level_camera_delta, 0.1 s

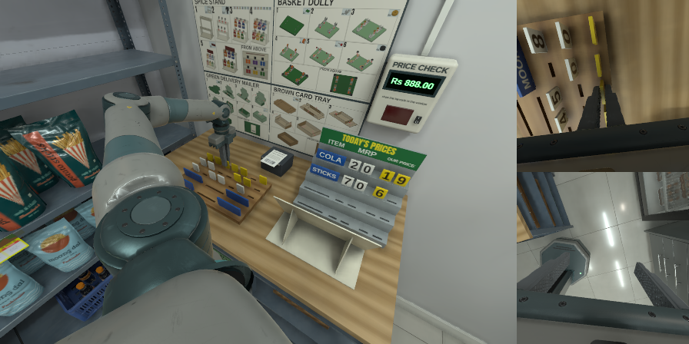R 552 289 -196, 0 100 0, 54 0 -84, 128. L -154 590 756, 0 100 0, 54 0 84, 10. Base. Head 57 41. Camera 640, 0 65 76, 100 0 0

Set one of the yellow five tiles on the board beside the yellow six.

R500500500500500500500 L499500500500500500490 B500500500
